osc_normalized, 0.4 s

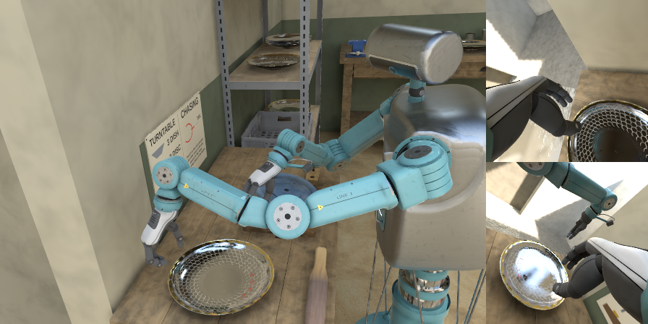R 498 135 188, 19 28 -94, 52 78 34, 42, tips 15 18 124, 24 75 126, 6 75 125. L 652 373 189, -19 -29 -94, -51 -79 35, 42, tips 15 -18 124, 24 -75 125, 7 -76 125. Base. Camera 208 1045 811, 30 -85 -44, -95 -30 -6

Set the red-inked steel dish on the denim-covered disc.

[0.000, -0.003, 0.003, 0.000, 0.000, 0.000, 0.13, 0.000, 0.000, 0.000, 0.000, 0.000, 0.000, 0.000, 0.000, 0.000, 0.000, 0.000, 0.000, 0.000, 0.000, 0.000, 0.11, 0.000, 0.000, 0.000, 0.000, 0.000, 0.000, 0.000, 0.000, 0.000, 0.011, 0.026, 0.021]
